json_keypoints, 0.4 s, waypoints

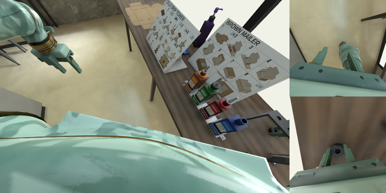R 334 -661 12, 0 0 -100, -82 57 0, 37. L 342 420 212, 0 -1 -100, 22 -98 1, 64. Base. Camera 120 15 567, 42 10 -90, 22 -97 0
{"right": {"points": [333.9, -660.9, 132.0, 357.0, -677.3, 12.0, 310.5, -644.7, 12.0]}, "left": {"points": [342.4, 421.0, 332.0, 351.5, 379.2, 212.2, 333.2, 461.4, 211.7]}, "base": [0.0, 0.0, 0.000]}

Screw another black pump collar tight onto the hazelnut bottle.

{"right": {"points": [334.0, -660.1, 167.5, 358.3, -670.6, 47.5, 309.4, -649.8, 47.6]}, "left": {"points": [342.9, 420.2, 332.2, 352.0, 378.4, 212.4, 333.8, 460.6, 212.0]}, "base": [-0.1, -0.1, 0.000]}
